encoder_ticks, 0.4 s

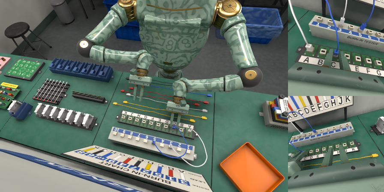R joints 87 32 -109 133 54 -116 146, 461 -105 141, 81 1 -58, 1 -100 0, 21. L joints 77 30 -109 111 33 -94 134, 525 106 47, 81 0 -58, 0 -100 0, 21. Torso joints 342. Base. Camera 812 88 818, -47 -21 -86, -26 96 -9
3040,2417,813,3565,2659,729,3709,21,2919,2386,805,3309,2428,984,3572,21,342,0,0,2048

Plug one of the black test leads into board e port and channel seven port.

3079,2454,791,3600,2701,795,3586,21,2920,2418,807,3416,2468,893,3597,21,344,0,0,2048
